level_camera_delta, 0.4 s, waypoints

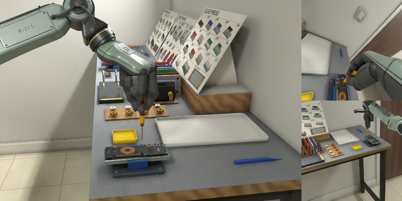R -24 274 702, 9 99 -4, 91 -10 -39, 1, tips 21 45 148, 31 67 150, 8 62 149, -14 50 70. Base. Camera 425, 0 35 94, 100 0 0

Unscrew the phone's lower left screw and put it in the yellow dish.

R502501503499569501499t501506498i499494498m500499500r500500500
